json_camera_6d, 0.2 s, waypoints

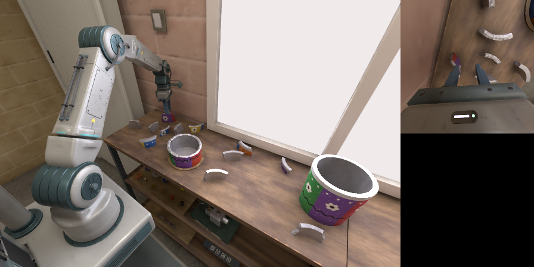R -175 -128 977, 5 81 58, -11 58 -81, 38. Camera 579, -2 -80 -60
{"arm": {"position": [-0.175, -0.128, 0.977], "rotation": [0.992, 0.021, -0.122, -0.112, 0.581, -0.807], "gripper": 0.038}}

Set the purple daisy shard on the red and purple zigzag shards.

{"arm": {"position": [-0.192, -0.133, 1.005], "rotation": [0.998, -0.059, -0.030, 0.010, 0.580, -0.814], "gripper": 0.038}}
